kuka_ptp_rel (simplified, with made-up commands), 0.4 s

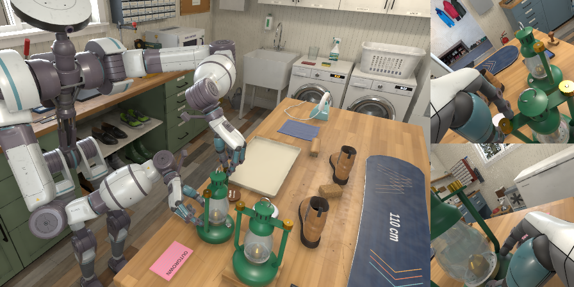R joints 47 8 -59 106 -37 -96 140, 697 99 54, 81 32 -49, 36 -93 0, 32, tips 28 22 153, 26 94 155, 9 54 91. L joints 120 50 -99 114 60 -78 80, 724 186 228, 0 1 -100, -98 -21 0, 0, tips 7 -44 154, 38 -71 156, 9 -55 87. Torso joints 508. Base. Camera 1193 -442 772, -56 66 -50, 75 66 4

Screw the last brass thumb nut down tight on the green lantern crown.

R: GRIP(32.5)
L: GRIP(11.7)
L: SET_thumb({thumb_x 11.0, thumb_y 10.0, thumb_z 0.0})
L: SET_index({index_x -11.4, index_y -9.3, index_z 0.1})
